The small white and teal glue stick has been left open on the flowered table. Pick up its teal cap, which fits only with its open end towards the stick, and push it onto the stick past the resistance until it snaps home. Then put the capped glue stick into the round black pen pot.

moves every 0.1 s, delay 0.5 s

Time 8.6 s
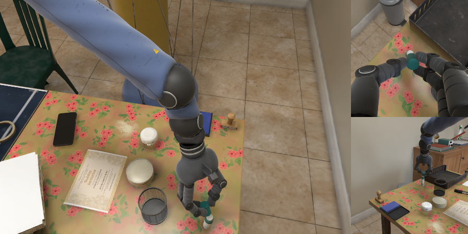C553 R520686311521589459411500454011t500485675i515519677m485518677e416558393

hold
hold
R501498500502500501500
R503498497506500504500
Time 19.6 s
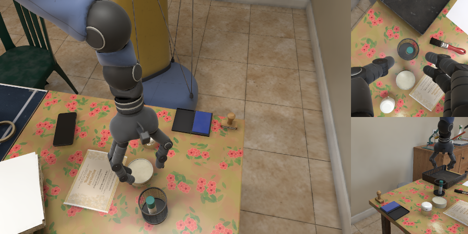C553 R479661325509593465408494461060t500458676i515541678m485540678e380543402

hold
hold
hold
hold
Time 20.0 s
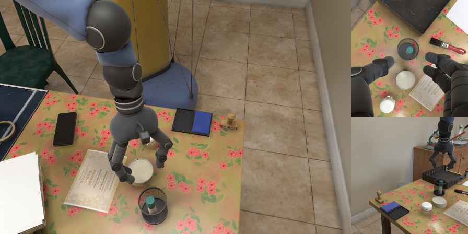C553 R479661325509593465408494461060t500458676i515541678m485540678e380543402

hold
hold
hold
hold
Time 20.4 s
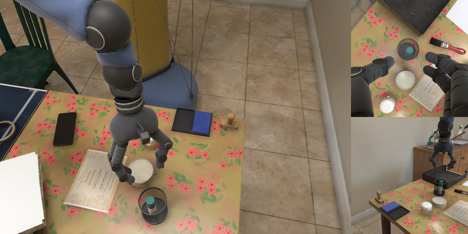C553 R479661325509593465408494461060t500458676i515541678m485540678e380543402

done
